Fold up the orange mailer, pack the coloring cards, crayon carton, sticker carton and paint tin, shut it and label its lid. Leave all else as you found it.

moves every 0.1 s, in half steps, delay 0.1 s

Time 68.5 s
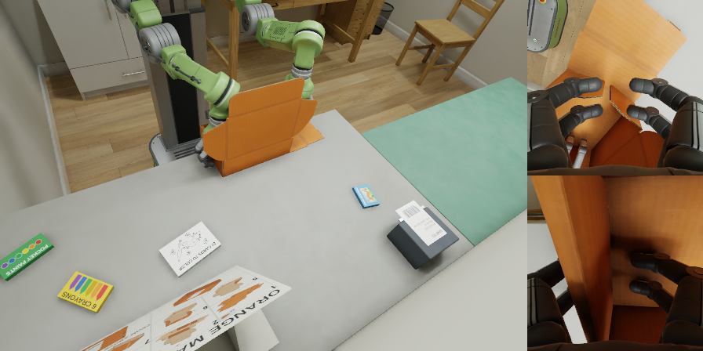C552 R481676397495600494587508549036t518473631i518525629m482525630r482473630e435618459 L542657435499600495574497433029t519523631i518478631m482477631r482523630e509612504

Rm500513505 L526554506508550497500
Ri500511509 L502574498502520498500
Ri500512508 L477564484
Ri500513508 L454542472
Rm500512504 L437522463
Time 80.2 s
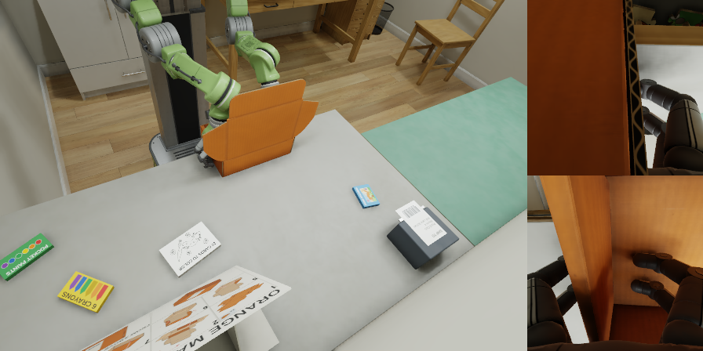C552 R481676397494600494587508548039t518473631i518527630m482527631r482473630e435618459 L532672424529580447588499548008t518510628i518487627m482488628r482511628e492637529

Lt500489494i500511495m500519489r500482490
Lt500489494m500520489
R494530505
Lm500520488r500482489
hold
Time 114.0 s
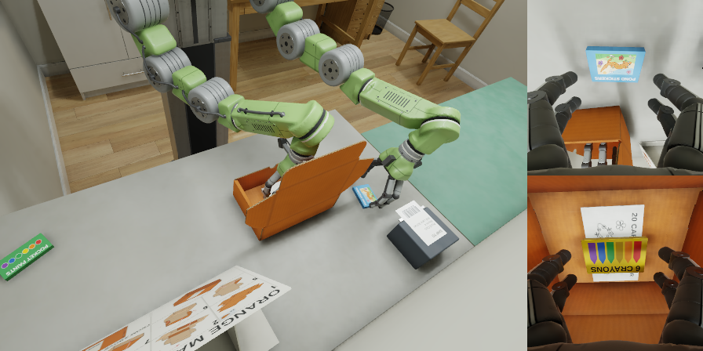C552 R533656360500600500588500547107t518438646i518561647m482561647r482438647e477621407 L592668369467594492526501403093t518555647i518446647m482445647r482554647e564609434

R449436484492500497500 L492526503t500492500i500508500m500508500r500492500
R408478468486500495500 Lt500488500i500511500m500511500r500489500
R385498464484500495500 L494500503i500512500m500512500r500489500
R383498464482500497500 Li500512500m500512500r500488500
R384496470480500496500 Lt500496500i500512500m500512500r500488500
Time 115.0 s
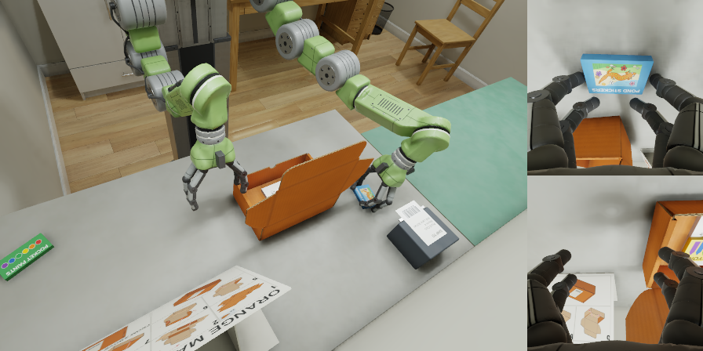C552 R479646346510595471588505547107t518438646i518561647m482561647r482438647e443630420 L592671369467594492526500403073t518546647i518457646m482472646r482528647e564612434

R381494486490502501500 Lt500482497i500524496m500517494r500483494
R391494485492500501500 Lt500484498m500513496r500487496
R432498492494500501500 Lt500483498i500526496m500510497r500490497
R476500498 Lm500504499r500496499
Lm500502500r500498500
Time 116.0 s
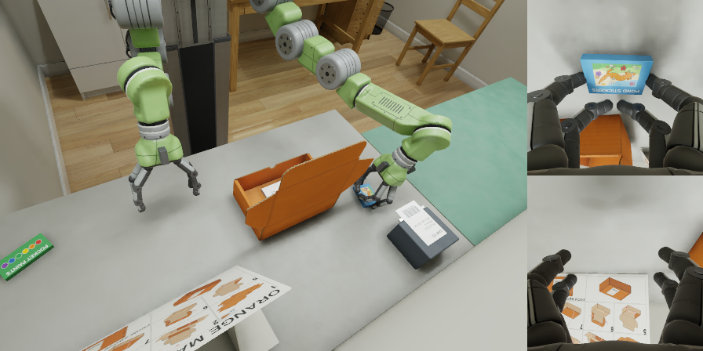C552 R457645343509593465589509546107t518438646i518561647m482561647r482438647e435634424 L592668368467594492526500403069t518543646i518458646m482490641r482510641e564609434

L496430506498498500500
L487442517496486496500
L475466530495474492500
L471476538493468489500
L469476538493466491500
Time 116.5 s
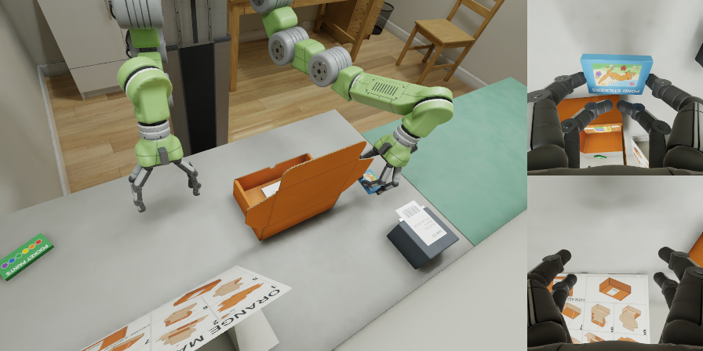C552 R457645343509593465589508546107t518438646i518561647m482561647r482438647e435634424 L588655373476595482542493409069t518543646i518458646m482490641r482510641e556616443

L461476537495460494500
L441472537496438496500
L419470531498418500500
R498498502 L407474510503410506500
L401482486509410513500
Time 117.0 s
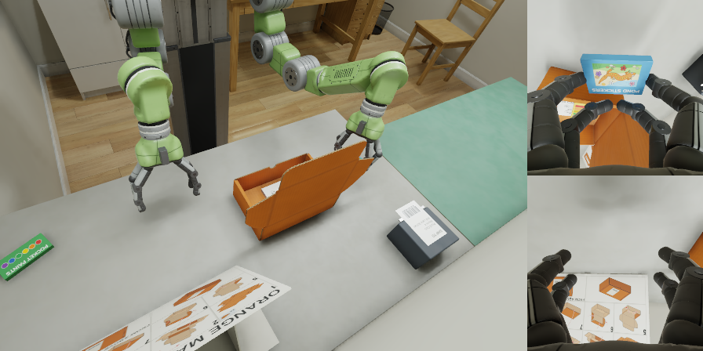C552 R457645343509593465589509546107t518438646i518561647m482561647r482438647e435634423 L571647380495595469587489452069t518543646i518458646m482490641r482510641e540630455

L399492462511414513500
L400496448507418511500
L403496438501426506500
L405496434496432504500
L409496430488438501500
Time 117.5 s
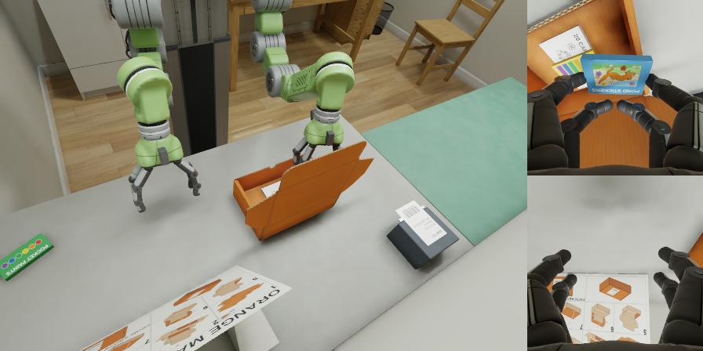C552 R457645343509593465589509546107t518438646i518561647m482561647r482438647e435634423 L545646366510596474597497525069t518543646i518458646m482490641r482510641e526632443

L421506439486448501500
L456538468490472501500
L489566493
L504572504
L504562504
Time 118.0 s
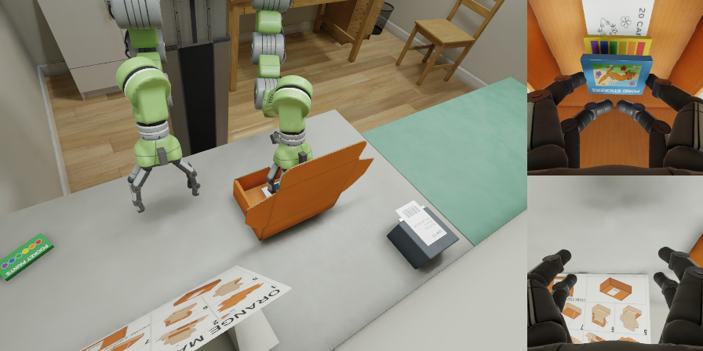C552 R457645343509593465589508546107t518438646i518561647m482561647r482438647e435634423 L534658357516594471588499547069t518543646i518458646m482490641r482510641e519642439

L502544504
L500524504t500489499i500517498
Lt500497500i500504500
Lt500501500i500499500m500499500r500501500
L502500502t500501500i500499500m500498500r500502500
Lt500502500i500498500m500497500r500503500
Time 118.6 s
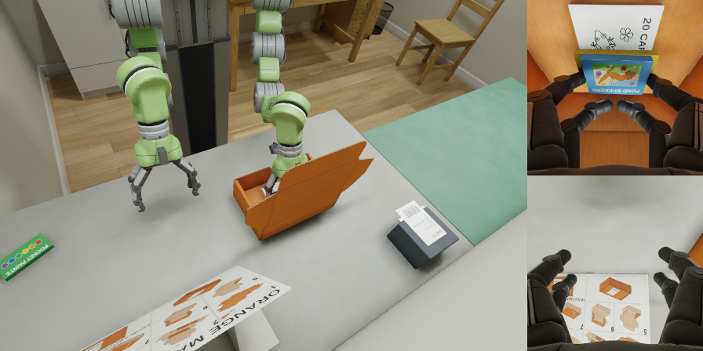C552 R457645343509593465589508546107t518438646i518561647m482561647r482438647e435634423 L534664357516594470588500547072t518545646i518457646m482490641r482510641e519646441

Lt500502500i500498500m500497500r500503500
L500500502t500506500i500493500m500488502r500512502
Lt500511500i500486500m500474504r500526504
Lt500511500i500481500m500466505r500534505
Lt500505500i500488500m500472503r500528503
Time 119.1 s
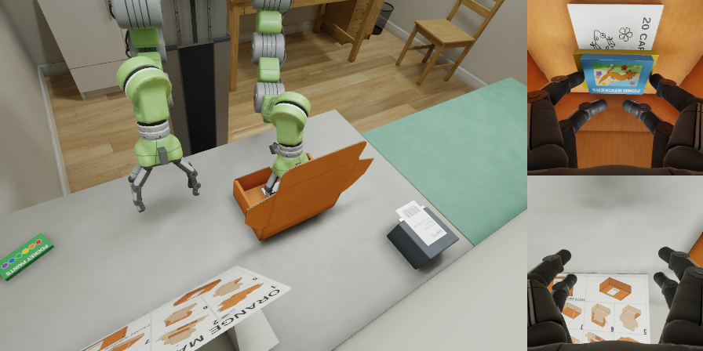C552 R457645343509593465589508546107t518438646i518561647m482561647r482438647e435634423 L534665357516594470588500547091t518554646i518448646m482472645r482528645e519646441

Lt500499500i500499500m500483501
Lt500497500i500506500r500507500
Lt500496500i500507500r500503500
L500496502t500496500i500506500
Lm500499500r500501500
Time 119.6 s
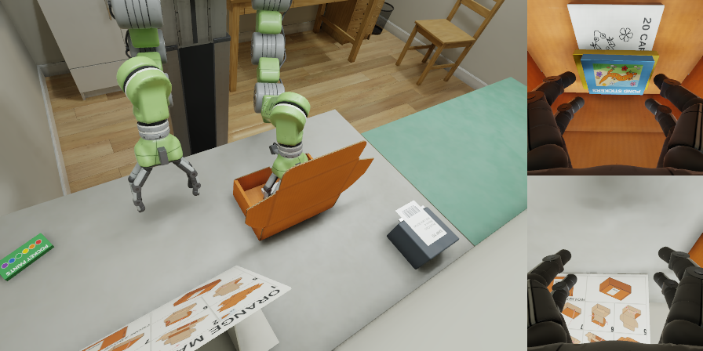C552 R457645343509593465589508546107t518438646i518561647m482561647r482438647e435634423 L534665357516594470588500547092t518554646i518445646m482449647r482550647e519645441

L500496502
L500496502
hold
L502498504
L502498504
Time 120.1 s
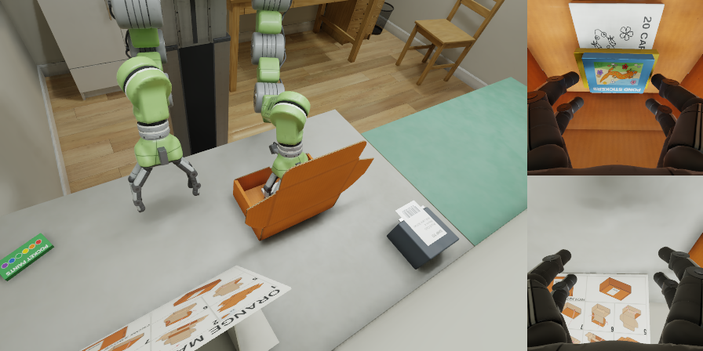C552 R457645343509593465589508546107t518438646i518561647m482561647r482438647e435634423 L534664357516594470588500547088t518552646i518448646m482449647r482551647e519645441

hold
L500498502
hold
L500498500
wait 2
R466514479506508499500t500502500r500501500 L502472502
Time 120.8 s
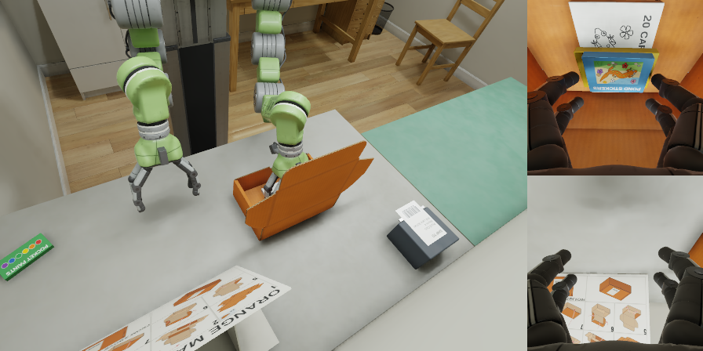C552 R457645343509593465589508546107t518438646i518561647m482561647r482438647e435634423 L534664356516594470588500547088t518552646i518448646m482449647r482551647e519645441

R429532458512516497500t500507500i500494500m500494500r500507500 L504444502
R411542459512522495500t500512500i500489500m500489500r500512500 L502424500
R406544468511526493500i500489500m500489500r500512500 L505418506
R405546478511534493500t500507500i500489500m500489500r500512500 L533440543498500498500
R413544487509538493500t500504500i500490500m500490500r500505500 L562470579494500496500
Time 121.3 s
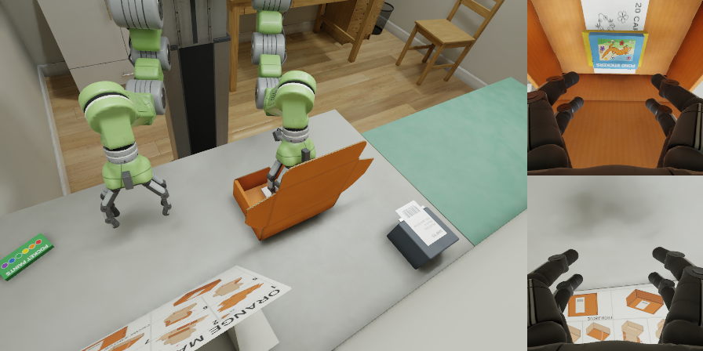C552 R437655333508596473596500529085t518450646i518551647m482551647r482450646e428636415 L536647358516594470588500547088t518552646i518448646m482449647r482551647e521636439

R450524496504526496500t500504500i500495500m500495500r500505500 L574486594494500496500
R486506503t500506500i500496500m500496500r500504500 L578488597496498496500
Rt500499501i500494500m500494500r500508500 L578490597497498494500
Rt500498500i500498500m500499500r500502500 L576492595497500494500
Rt500502500 L575492592497500494500
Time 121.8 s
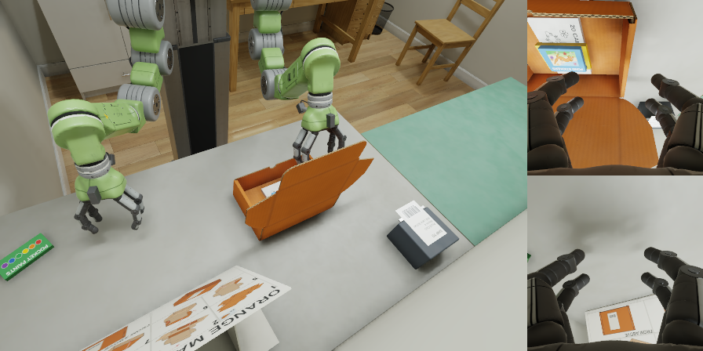C552 R428660332507597475599496514072t518454647i518541647m482541647r482459646e426638414 L556643383521591464588498547088t518552646i518448646m482449647r482551647e527641459

Rt500506499i500494499m500494499r500506499 L576490595497500494500
Rt500502500i500501500m500501500r500499500 L576490595497500494500
Rt500501500 L576490595497498494500
R500498502 L576490597496498496500
L571492588496500496500
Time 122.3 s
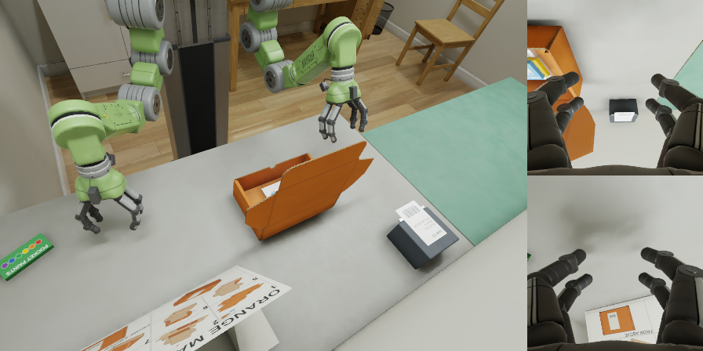C552 R428660332507597475599496514068t518457647i518541647m482542647r482459646e426638414 L577640408525588459588496547088t518552646i518448646m482449647r482551647e532644474

L544496556498500496500
hold
hold
hold
Le474472526
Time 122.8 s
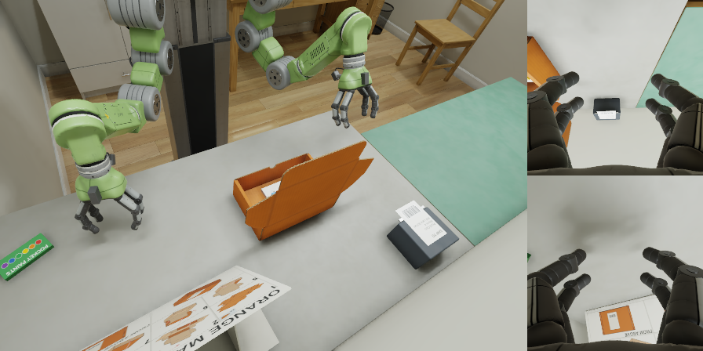C552 R428660332507597475599496514069t518457647i518542647m482542647r482458646e426638414 L585639417527587458588495547088t518552646i518448646m482449647r482551647e533644478

Le474472526
R502498504 Le474472526
Le474472526
R502498502 Le474472526
Le474472526
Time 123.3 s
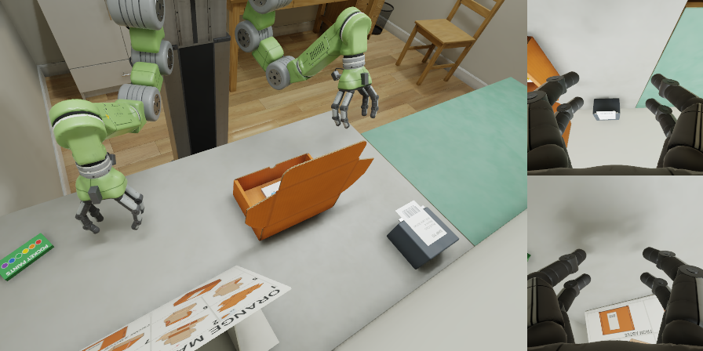C552 R428660332507597475599496514069t518457647i518542647m482542647r482458646e426638414 L585639417527587458588495547088t518552646i518448646m482449647r482551647e533644478

Le474472526
L500498504
R500494502 L500494504
R500484502e500484498 L500484502e500486500
R500470502e500470498 L500472502e500472500
R500456502e500460498 L500458502e500460500
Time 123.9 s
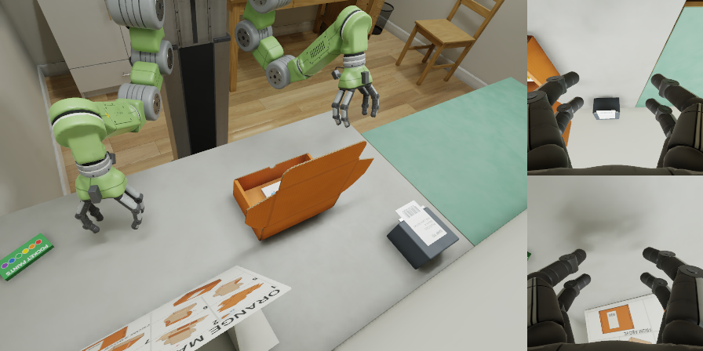C552 R428657332507597475599496514069t518457647i518542647m482542647r482458646e426635414 L585637417527587458588495547088t518552646i518448646m482449647r482551647e533641478

R500446502e500452496 L500446504e502450498
R498448502e500450498 L500448504e502450498
R498454502e500454498 L500454502e500456500
R500456502e500456498 L500456500e500458498
R500456502e500458498 L500458502e500460500
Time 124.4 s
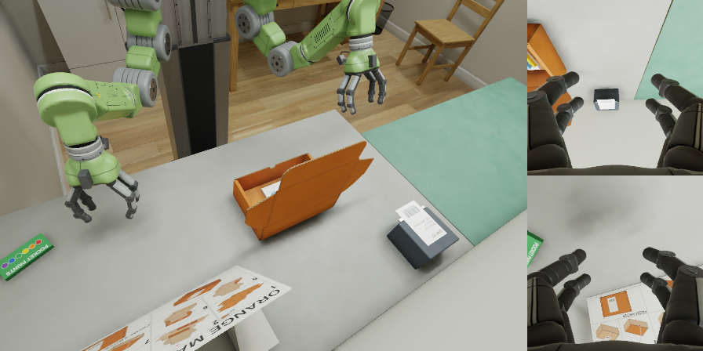C552 R428644332507597475599496514069t518457647i518542647m482542647r482458646e426622414 L585623417527587458588495547088t518552646i518448646m482449647r482551647e533627477

R500456502e500458498 L498458502e500460500
R500458502e500458500 L498458502e500460500
R500462502e500462500 L500462504e500464500
R500474504e502470502 L500474504e498474502
R500488502e502484502 L500488502e498488500
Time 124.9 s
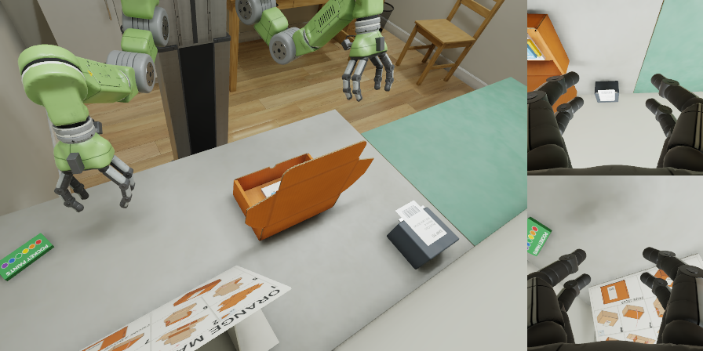C552 R428633332507597475599497514069t518457647i518542647m482542647r482458646e427611414 L585613417527587458588495547088t518552646i518448646m482449647r482551647e532617478

R500496502e500498498
Re500500498 Le500500498
hold
hold
R451522486508522497500
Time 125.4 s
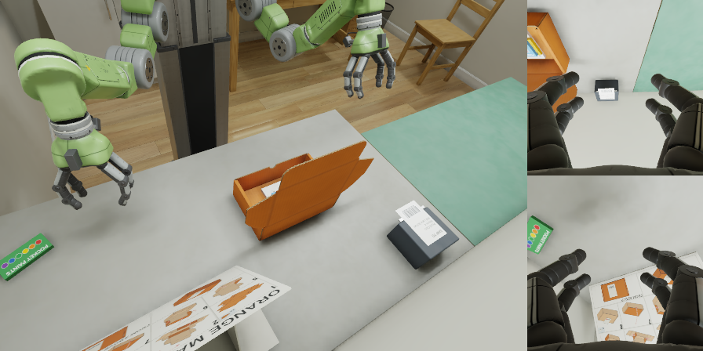C552 R428633332507597475599496514069t518457647i518542647m482542647r482458646e426611414 L585612417527587458588495547088t518552646i518448646m482449647r482551647e532617478

R404544468516542495500
R387552461518550496500
R385554460516552495500
R385552462516552497500
R387550464516552501500
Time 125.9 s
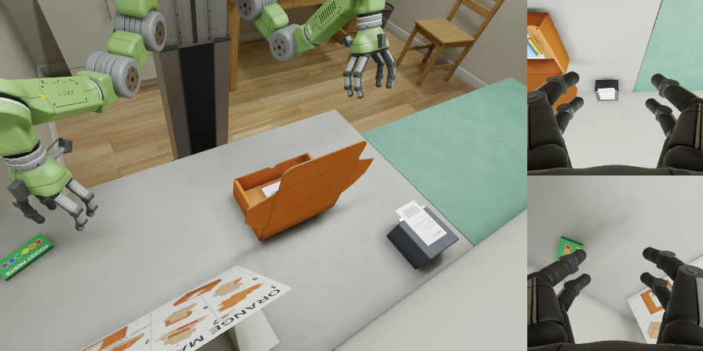C552 R402646323504599489596493473069t518457647i518542647m482542647r482458646e415609399 L585612417527587458588495547088t518552646i518448646m482449647r482551647e532617478

R387550464516554503500
R396546467514550505500
R435526481506530504500
hold
hold
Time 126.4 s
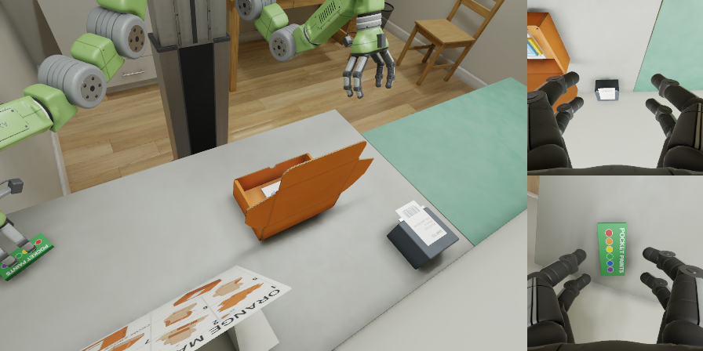C552 R378657315501600501579500439069t518457647i518542647m482542647r482458646e405604387 L584612417527587458588495547088t518552646i518448646m482449647r482551647e532617478

hold
hold
R494542501
R488582501500502500500
R492578501
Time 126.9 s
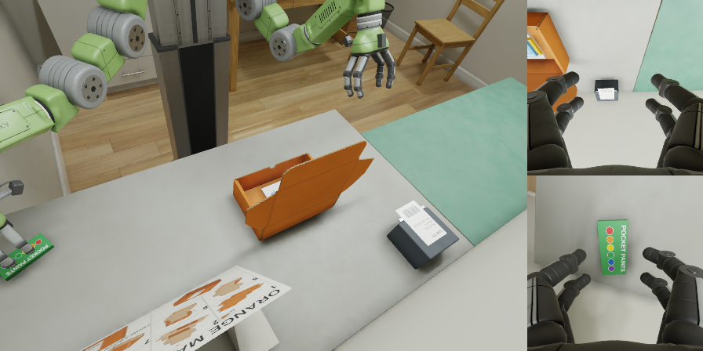C552 R378663316500600500579500439069t518457647i518542647m482542647r482458646e405608387 L585612417527587458588495547088t518552646i518448646m482449647r482551647e532617478

R498552502
R502526504
R502506504
hold
Rt500503500i500497500m500497500r500503500
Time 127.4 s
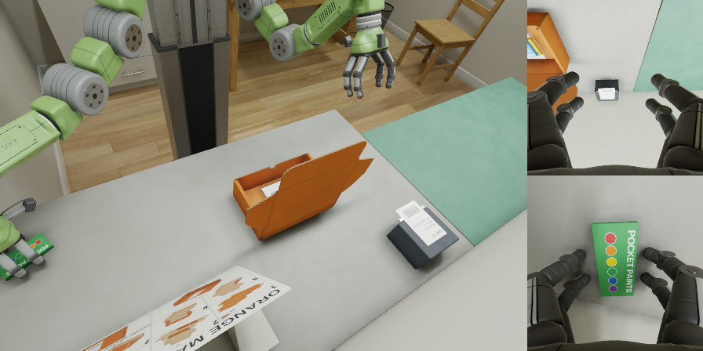C552 R377673315500600500579500438069t518457647i518542647m482543647r482458646e405610388 L585612417527587458588495547088t518552646i518448646m482449647r482551647e532617478

Rt500508500i500491500m500492500r500509500
Rt500512500i500488500m500488500r500512500
Rt500512500i500488500m500488500r500512500
Rt500503500i500496500m500496500r500504500
Rt500506499i500489498m500489498r500510498
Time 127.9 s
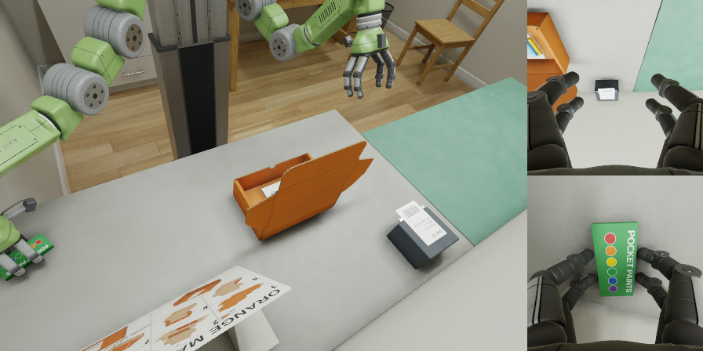C552 R377673315500600500579500438048t518469647i518533647m482533647r482469647e405610388 L585612417527587458588495547088t518552646i518448646m482449647r482551647e532617478

Rt500511497i500482496m500482496r500517496
Rt500514496i500479494m500479494r500520494
Ri500481495
Ri500481495r500519495
Rm500481495
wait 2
R500484504
R500466504
R502440500
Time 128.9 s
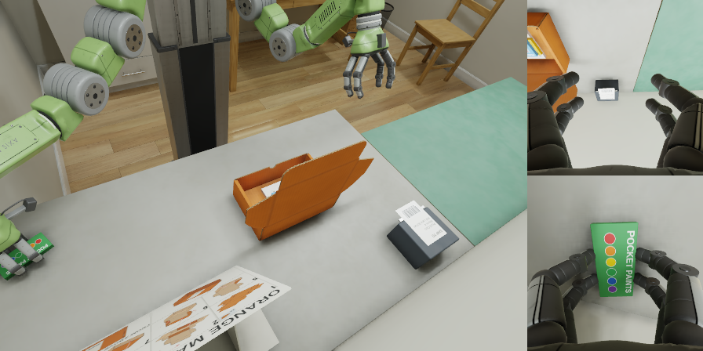C552 R377671316500600500579500438045t518470646i518531646m482531646r482470646e405609388 L585612417527587458588495547088t518552646i518448646m482449647r482551647e532617478

R512430505500494500500
R554446521500468500500
R603476539502440500500e555520539
R627490545502426500500
R629490545500422500500
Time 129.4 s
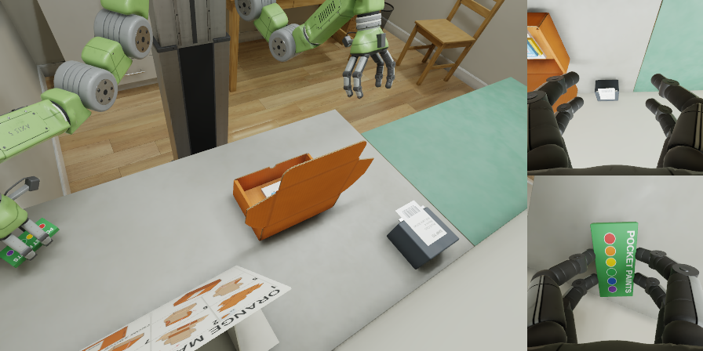C552 R388660320500600499591500458045t518470646i518531646m482531646r482470646e411610393 L584612417527587458588495547088t518552646i518448646m482449647r482551647e532617478

R629490545502420500500
R629488543502420498500
R629488543502420498500
R629488543502420500500
R629486541502422500500
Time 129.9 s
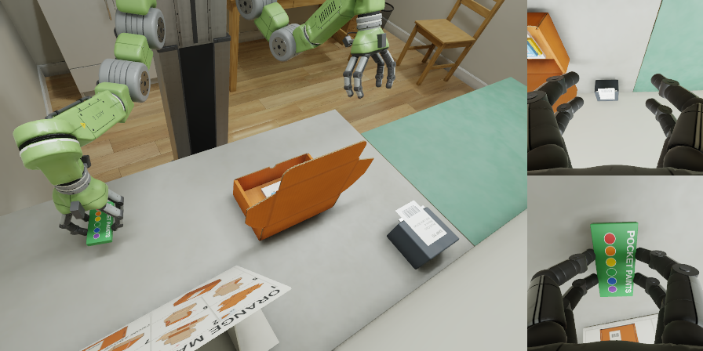C552 R427657332499600499592501538045t518470646i518531646m482531646r482470646e429614409 L585612417527587458588495547088t518552646i518448646m482449647r482551647e532617478

R629486541502426498500
R629486541502428498500
R629488541502430498500
R627488541502434498500
R627486539500438498500
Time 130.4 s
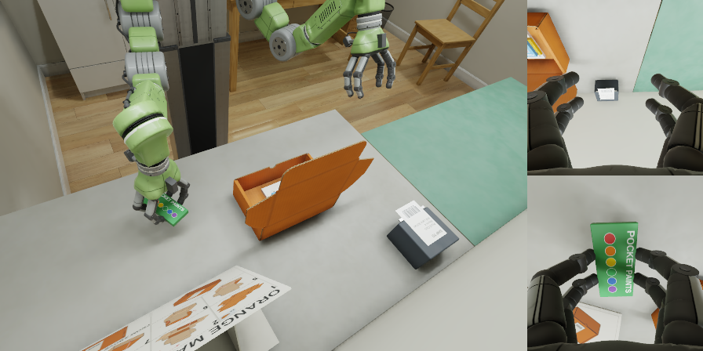C552 R462653343499600500547501588045t518470646i518531646m482531646r482470646e440611414 L585612417527587458588495547088t518552646i518448646m482449647r482551647e532617478

R629484539500440498500
R629486539500442498500
R627488539500446498500
R627488539500448498500
R627486539500450498500
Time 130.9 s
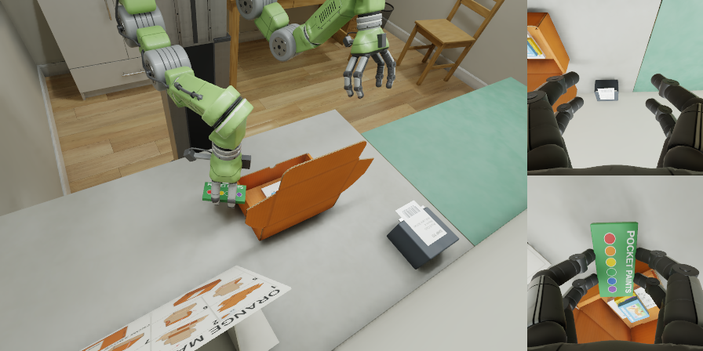C552 R494651352499600500499500600045t518470646i518531646m482531646r482470646e451608414 L585612417527587458588495547088t518552646i518448646m482449647r482551647e532617478

R629486539500452498500
R627486539500454498500
R617496536500458498500
R572538524498476498500e540496499
R523578508498492496500e508526505
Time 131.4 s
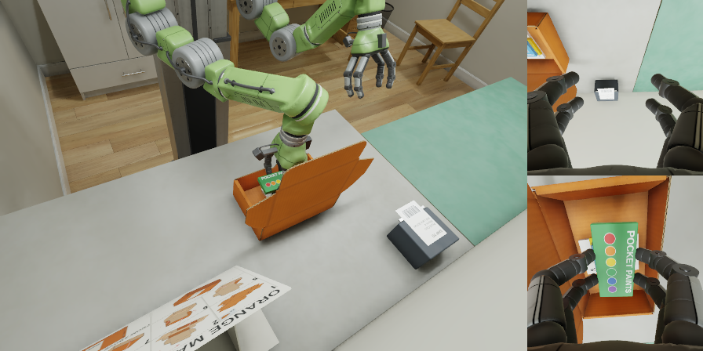C552 R530649363498600500454499589045t518470646i518531646m482531646r482470646e473601411 L585612417527587458588495547088t518552646i518448646m482449647r482551647e532617478

R500574502
R494546500t500510498i500486497m500485497r500514497
R496520500t500503499i500495499m500495499r500505499
Rt500499500i500501500m500501500r500499500
Rt500499500i500501500m500501500r500499500
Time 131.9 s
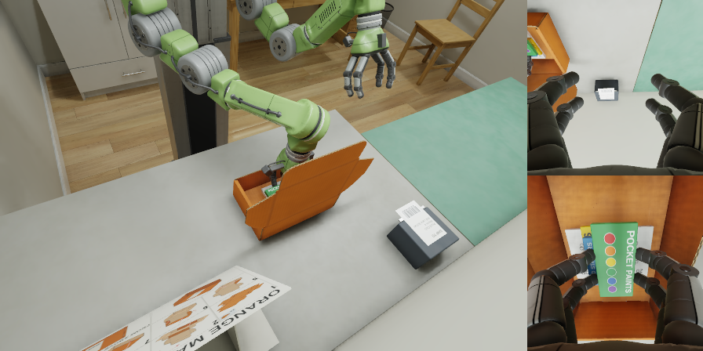C552 R531663363500600500453500588046t518469646i518531646m482532646r482470646e472606412 L585612417527587458588495547088t518552646i518448646m482449647r482551647e532617478

Rt500498500i500502500m500502500r500498500
Rt500498500i500502500m500502500r500498500
Rt500494500i500506500m500506500r500494500
Rt500494500r500492500
Rr500491500
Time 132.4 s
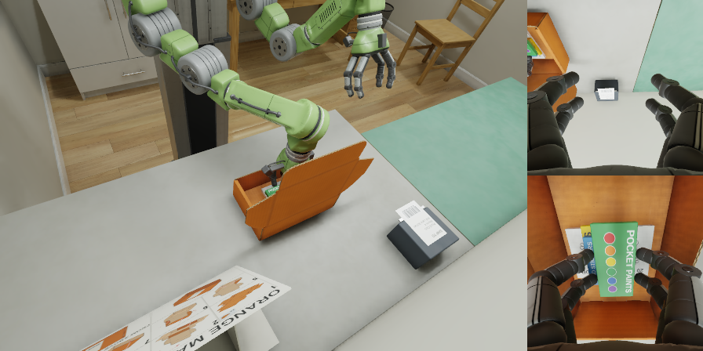C552 R532663363500600500453500588056t518464646i518536646m482536646r482466646e471606412 L585612417527587458588495547088t518552646i518448646m482449647r482551647e532617478

Rr500493500
Rr500495500
R496496500r500500501
Rr500502500
R498496502r500503500
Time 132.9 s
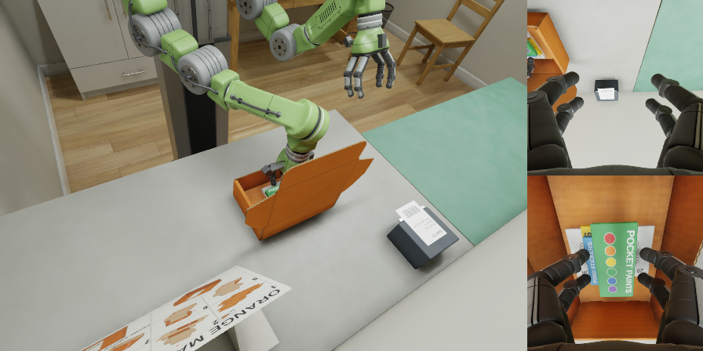C552 R531663363500600500453500588061t518461646i518538646m482539646r482458646e471606412 L585612417527587458588495547088t518552646i518448646m482449647r482551647e532617478

R498496502
hold
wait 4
R496498500
hold
hold
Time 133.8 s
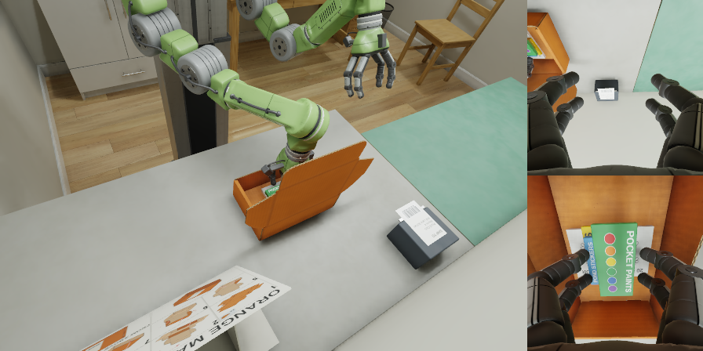C552 R531663363500600500453500588061t518461646i518538646m482539646r482460646e471606412 L585612417527587458588495547088t518552646i518448646m482449647r482551647e532617478

hold
R498480502 L494502451516538497500t500495500i500506500m500506500r500495500
R498458502 L490504401533578495500t500490500i500512500m500511500r500489500
R498440500 L488504381535594495500t500489500i500513500m500512500r500488500
R494428498t500502500i500498500m500498500r500502500 L486504378528600498500t500492500i500512500m500512500r500488500
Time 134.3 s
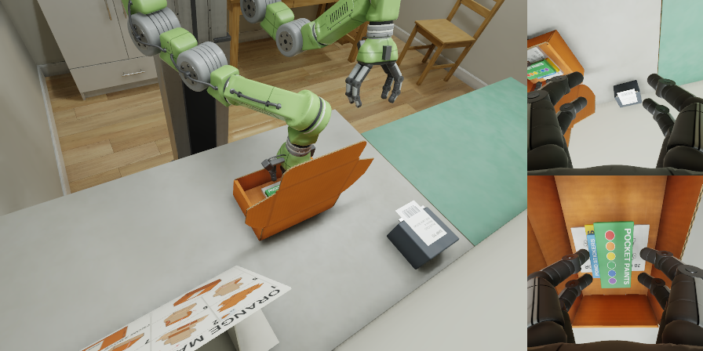C552 R531655363500600499453501588061t518461646i518539646m482539646r482460646e471603412 L583614401511594467599489501069t518543646i518458646m482458647r482542647e538604467

R471420486502500498500t500508500i500492500m500492500r500508500 L484502382520600502500t500495500i500512500m500512500r500488500
R444418475504500496500t500512500i500488500m500488500r500512500 L485502388514596503500t500495500i500512500m500512500r500488500
R434424472502500494500t500512500i500488500m500488500r500512500 L486500399508588505500t500491500i500512500m500512500r500488500
R436434473501500490500t500510500i500489500m500489500r500512500 L486500408501578508500t500488500i500511500m500511500r500489500
R438442471499500488500t500503499i500496499m500496499r500504499 L489502419499570510500t500488500i500505500m500505500r500495500
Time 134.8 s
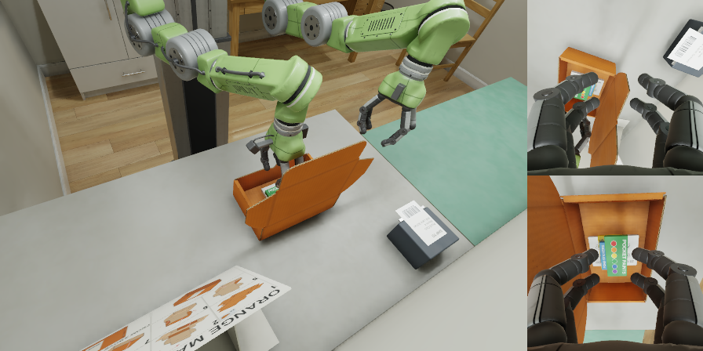C552 R519634357507600500453503588034t518475646i518526646m482526646r482474646e464594410 L580616371483597485565500424041t518531647i518475646m482475647r482525647e550582441

R433440464493498483500t500501500i500500501m500499500r500501500 L492498447498546506500t500493500i500501500m500501500
R424434452490498479500t500502500i500498500m500497500r500503500 Lt500497499i500507498m500507498r500493498
R427438434492498477500t500505500i500493499m500493499r500507499 Lt500499500i500501500m500501500r500499500
R441450417496498480500t500500501i500499500m500500501r500500501 L498496504496500498500t500498500i500502500m500502500r500498500
R473470417507498489500t500501500i500498500m500499500r500501500 Lt500493499i500507498m500508498r500492498
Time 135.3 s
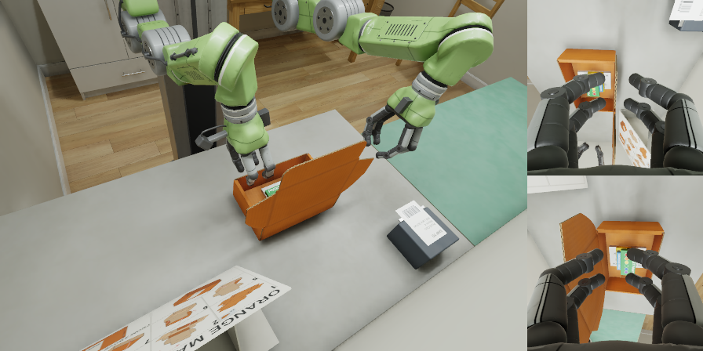C552 R502618340526596494454518587025t518479646i518520646m482520646r482479646e452592405 L579616365478597488548500412028t518524646i518479646m482479646r482521646e553576435

R502488426518498501500t500499501i500501501m500501501 Lt500498500i500500501m500499500r500501500
R516494431523500508500r500501500
R517494443524500506500
R508492473512500503500 Lm500498501r500502501
Rt500500499 L495496508i500499500
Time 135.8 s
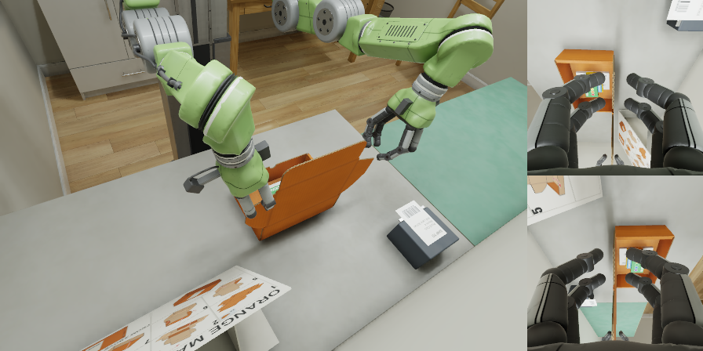C552 R504616324523597513452499588027t518478647i518521647m482521647r482479646e457575385 L579616363478597488548500412026t518521646i518480647m482479646r482521646e553576435

R497496508
hold
hold
hold
hold
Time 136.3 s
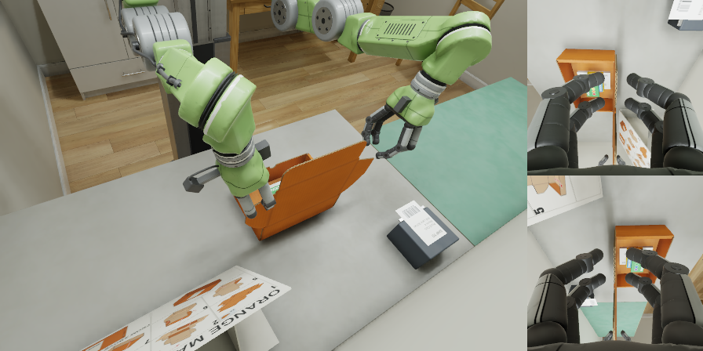C552 R504616324523597512453501588027t518478646i518521647m482521647r482479646e457575385 L579616364478597488548500412026t518521646i518479647m482479647r482521647e553576435

R502500502 L500500502
hold
L498498504
hold
hold
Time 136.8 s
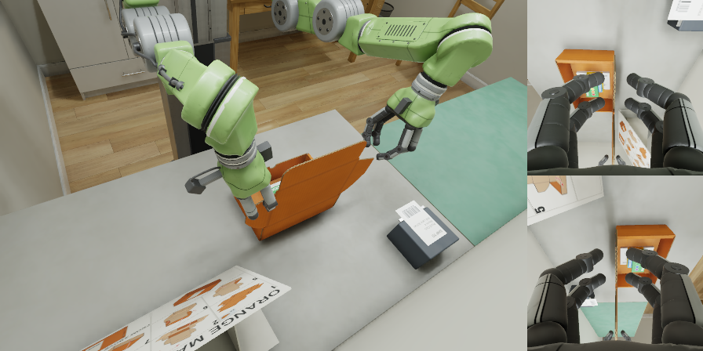C552 R504616324523597512452501588027t518478646i518521647m482521647r482479646e458575385 L579616364478597488548500412026t518521646i518479647m482479647r482521647e553576435

R500506502 L496506502
R507540507 L488538497
R515574513500502500500t500502500i500497500m500497500r500502500 L478570494500502500500t500498501i500503500m500503500r500497500
R517580513t500504500i500495500m500494500r500505500 L476578494t500496501i500505500m500505500r500495500
R515568511i500495500 L482568495t500495500i500505500m500505500r500495500
